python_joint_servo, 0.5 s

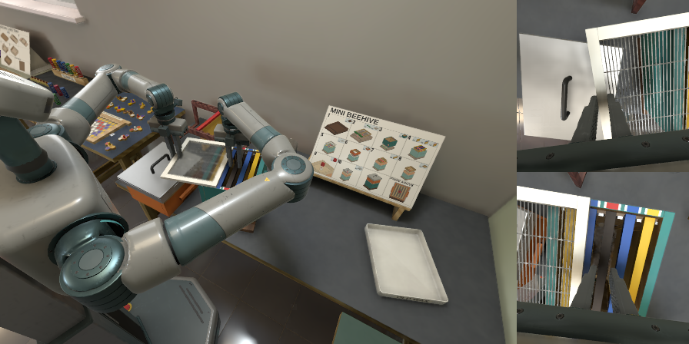R joints 91 12 -85 96 91 -96 48, 566 36 232, 0 0 -100, 60 -80 0, 25. L joints 90 53 -81 138 97 -96 123, 415 233 233, 0 0 -100, 60 -80 0, 19. Torso joints 744. Base. Camera 157 -557 902, 47 53 -71, 75 -66 1
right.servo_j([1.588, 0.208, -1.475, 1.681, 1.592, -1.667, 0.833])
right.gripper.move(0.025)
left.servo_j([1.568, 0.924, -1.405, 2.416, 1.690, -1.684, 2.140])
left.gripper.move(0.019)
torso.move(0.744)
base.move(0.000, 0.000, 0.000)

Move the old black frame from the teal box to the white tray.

right.servo_j([1.563, 0.210, -1.491, 1.688, 1.566, -1.650, 0.826])
left.servo_j([1.568, 0.926, -1.403, 2.417, 1.689, -1.681, 2.139])
left.gripper.move(0.000)
